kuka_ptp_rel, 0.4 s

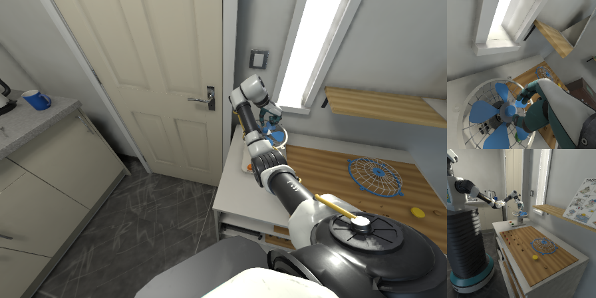R joints 47 19 64 -26 -110 82, 518 -494 222, 0 0 -100, -27 -96 0, 29, tips 15 25 124, 24 69 125, 6 69 125, -10 40 66, -21 39 60. Torso joints 385. Base. Head -26 47. Camera 72 -39 705, 60 -30 -74, -44 -90 1

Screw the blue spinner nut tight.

PTP_REL {A1 -5.47, A2 1.96, A3 9.66, A4 4.88, A5 4.31, A6 -12.67}
GRIP(30.4)
